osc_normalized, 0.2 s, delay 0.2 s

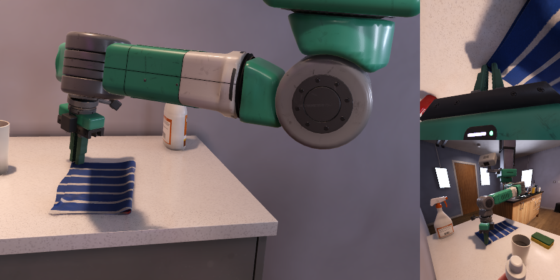R 382 543 928, 6 13 -99, -41 -90 -15, 10. Base. Camera -661 20 1306, 95 19 -27, 21 -97 7

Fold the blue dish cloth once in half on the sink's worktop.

[0.019, 0.042, 0.007, 0.000, 0.000, 0.000, 0.82, 0.000, 0.000, 0.000]
